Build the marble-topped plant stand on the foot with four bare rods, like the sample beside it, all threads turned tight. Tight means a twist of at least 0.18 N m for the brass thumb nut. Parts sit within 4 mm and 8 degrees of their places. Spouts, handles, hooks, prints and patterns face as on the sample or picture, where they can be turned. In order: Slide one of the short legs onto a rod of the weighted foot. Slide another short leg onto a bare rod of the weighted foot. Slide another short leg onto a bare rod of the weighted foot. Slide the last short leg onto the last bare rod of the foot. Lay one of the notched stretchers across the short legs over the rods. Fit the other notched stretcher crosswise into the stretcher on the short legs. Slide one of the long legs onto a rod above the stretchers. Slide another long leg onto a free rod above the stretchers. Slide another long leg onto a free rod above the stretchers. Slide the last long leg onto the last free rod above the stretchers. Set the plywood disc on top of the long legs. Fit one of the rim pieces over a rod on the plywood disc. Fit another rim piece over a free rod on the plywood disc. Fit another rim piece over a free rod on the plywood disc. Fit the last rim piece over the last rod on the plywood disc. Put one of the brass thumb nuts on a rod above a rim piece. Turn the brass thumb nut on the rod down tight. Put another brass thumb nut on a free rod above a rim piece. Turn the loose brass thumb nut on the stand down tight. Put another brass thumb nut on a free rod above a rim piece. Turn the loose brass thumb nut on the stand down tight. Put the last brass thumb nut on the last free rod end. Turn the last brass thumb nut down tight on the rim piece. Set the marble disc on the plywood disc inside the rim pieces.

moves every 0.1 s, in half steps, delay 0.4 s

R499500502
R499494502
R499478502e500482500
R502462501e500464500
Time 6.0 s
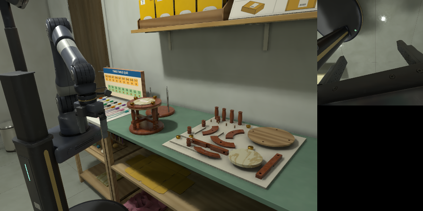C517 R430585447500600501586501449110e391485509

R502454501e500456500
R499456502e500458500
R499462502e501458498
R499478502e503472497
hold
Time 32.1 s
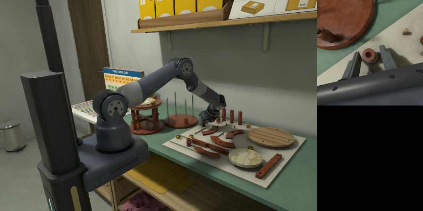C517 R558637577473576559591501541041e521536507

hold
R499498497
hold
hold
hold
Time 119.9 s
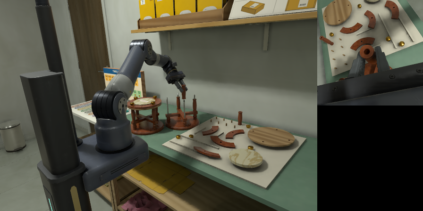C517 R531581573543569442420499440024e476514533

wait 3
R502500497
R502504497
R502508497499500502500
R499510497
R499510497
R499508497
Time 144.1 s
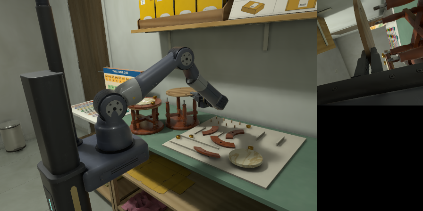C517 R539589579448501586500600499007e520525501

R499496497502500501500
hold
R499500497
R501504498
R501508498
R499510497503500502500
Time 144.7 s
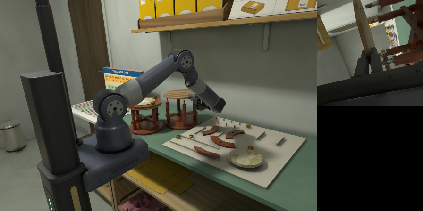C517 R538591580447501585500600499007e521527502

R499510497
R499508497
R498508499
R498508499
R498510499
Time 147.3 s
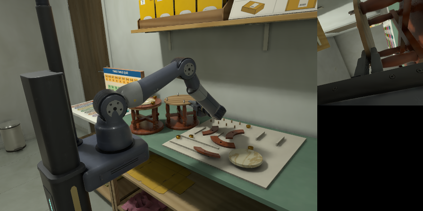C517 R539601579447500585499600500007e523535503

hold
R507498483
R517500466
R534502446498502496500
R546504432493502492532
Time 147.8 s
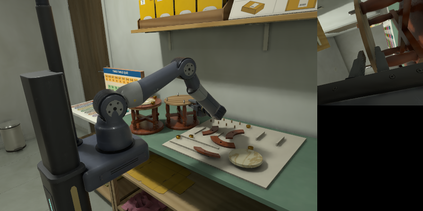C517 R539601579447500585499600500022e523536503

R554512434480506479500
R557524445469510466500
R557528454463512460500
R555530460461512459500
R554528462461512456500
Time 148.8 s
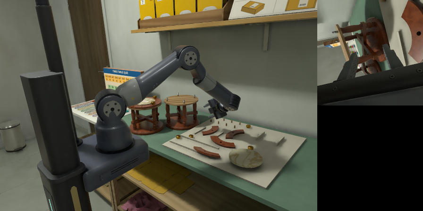C517 R564611555472555579540581458054e524520487

R552528466460514458500
R553530464460512458500
R551532465461512459500
R547534467465512461500
R534532478474510469500
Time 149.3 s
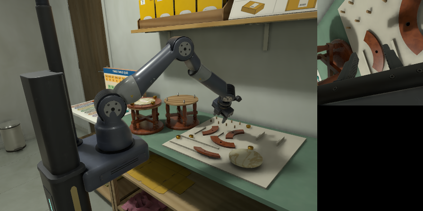C517 R580620544511586550558535427054e518512490

R520530486483506481500
R508520491491504492500
hold
R498498499
hold
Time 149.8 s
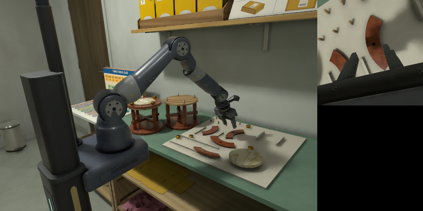C517 R590628538537589528557502418054e517514495

R500502500
R503514502
R509526508
R512532511
R513532510
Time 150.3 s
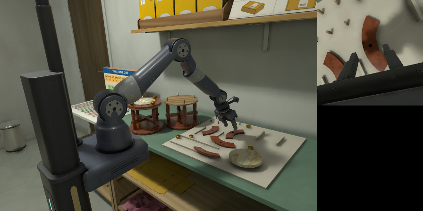C517 R590629538538589526557500418054e517515496

R512528507501498498500
R509522505
R503510502
hold
hold
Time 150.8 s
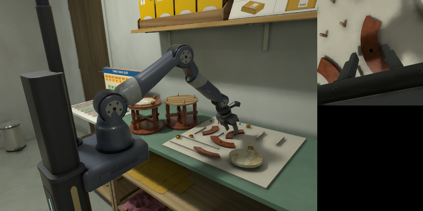C517 R594638541538589526557500418054e521523498

R498498499500500500460
R500498500500500500460
R500498500500500500460
R498498499500500500460
R498498499500500500490
R498498499500500500490
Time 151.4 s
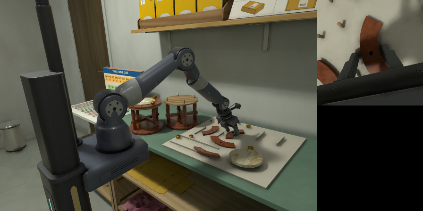C517 R594639541538589527557500418046e521525499

R498498499500500500490
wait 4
R499484497
R497462501
R489432512500502500500
R476412525500506500500
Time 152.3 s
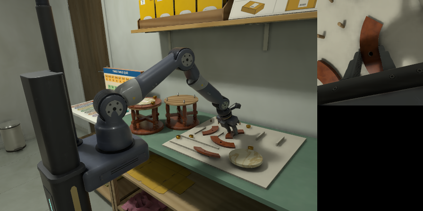C517 R594639541538589527557500418038e521525499

R458402545500508500500
R444408560500512500500
R435416573500514500500
R429426579500514500500
R426432584500514500500
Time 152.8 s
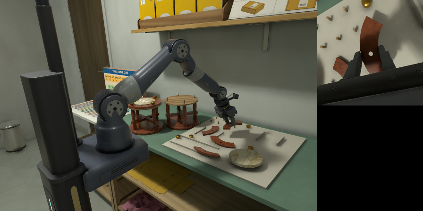C517 R589621547539589525554500416038e513512499

R423440585500516500500
R422446587502516501500
R420450590502516501500
R420456590500516500500
R418462589500516500500
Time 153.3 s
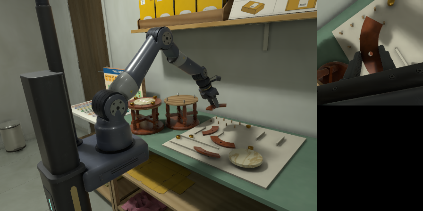C517 R571602568542589519542499409038e496501508

R416464593500516500500
R416468593502516501500
R415478594502516501500
R416486593500516500500
R424500583500516500500
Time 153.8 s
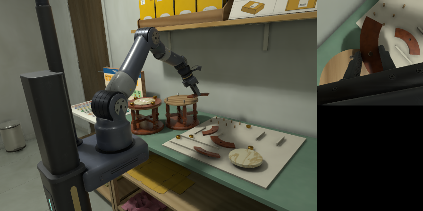C517 R547590596545589512527499404038e483502520

R437512570500512500500
R461522544501508498500
R482524519
R494512503
R499504497502500501500
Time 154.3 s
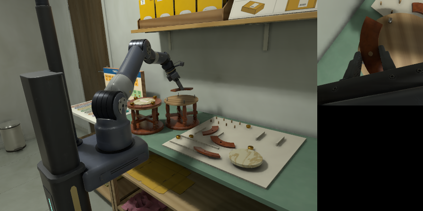C517 R528589617546589505514499401038e474518536

hold
hold
hold
hold
hold
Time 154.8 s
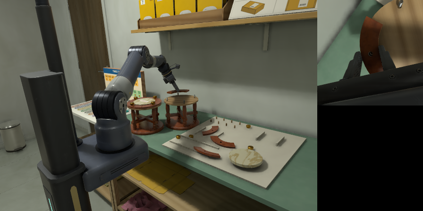C517 R525592620547588505512499401038e472521538

hold
R502498497
hold
R500498496
hold
R499498497
R501502498
R499506497498500499500
R500508496
R499508497
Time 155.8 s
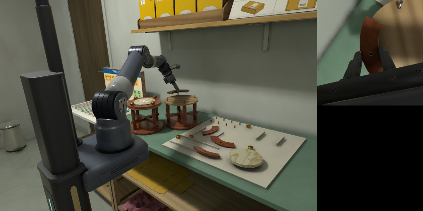C517 R526592620547588505512499401038e473521538

R500510496
R499510497
R501510498
R501508498
R499508497
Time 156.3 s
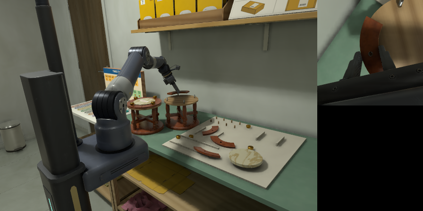C517 R526595620547588504512498401038e473523539

R499510497
R499510497
hold
hold
R500502496
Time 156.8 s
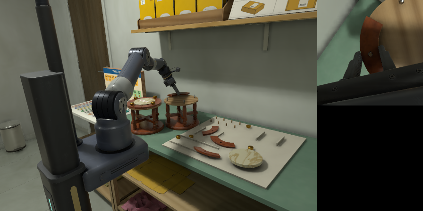C517 R526597620547588505512499401038e473524539

R500494496
hold
hold
R499496497
hold
hold
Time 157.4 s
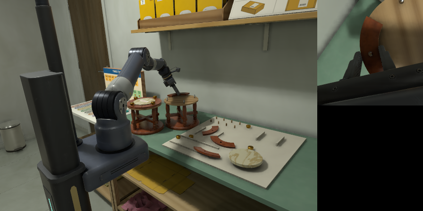C517 R526597620547588504512499401038e473523539

R499498497
R499500497501500498500
R499504497
R499508497
R499508497
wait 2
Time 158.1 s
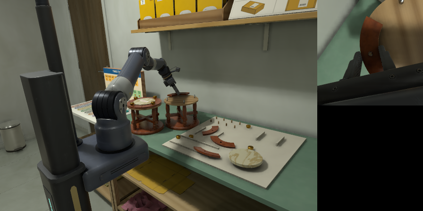C517 R526597620548588505512499401038e472523539

hold
R499498497500500500515
hold
hold
hold
hold
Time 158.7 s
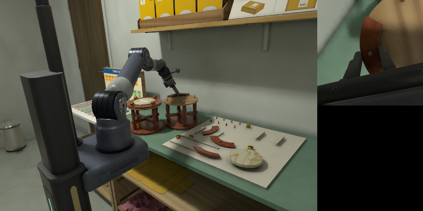C517 R525599620548588505512499401040e473524539

hold
R500482496
R502466492
R511450481499496502500
R522446462498490503500
R539452433499482506500
R551466407497476510503
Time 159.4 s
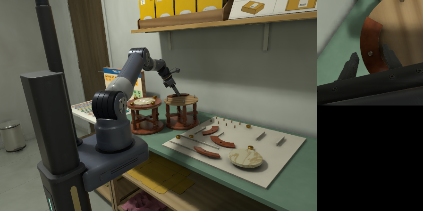C517 R525597620548588505512499401053e472522539

R562482393496474511500
R563498391497474510500
R564514389497474510500
R561524390496472511500
R562536393494472510500
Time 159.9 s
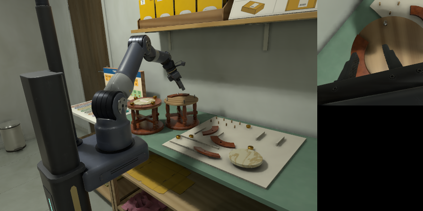C517 R535586604542590509527498404056e478503523

R559544398495474509500
R556558403495476509500
R550570409496478507500
R545586418496480507500
R538592430499482506500
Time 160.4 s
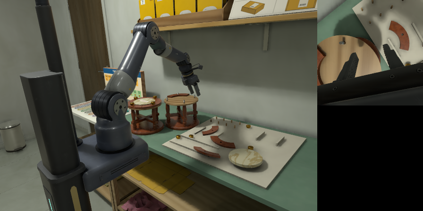C517 R552592575530594515550498414056e489495508

R528600447498486503500
R517596466499492502500
R506572485499496502500
R502544492
R499520497
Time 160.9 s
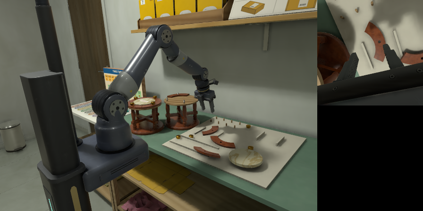C517 R565617552519597517566500425056e504504504

hold
hold
hold
hold
hold
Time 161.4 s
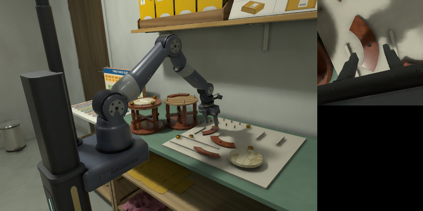C517 R566629550518597517568500426056e508511505

R497498501
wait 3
R502514501
R504530505
R506538506
R506534506
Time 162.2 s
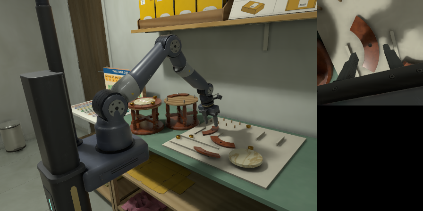C517 R566629551518597517568500426056e508511505

R505530503
R505524503
R502512501
R500502500
hold
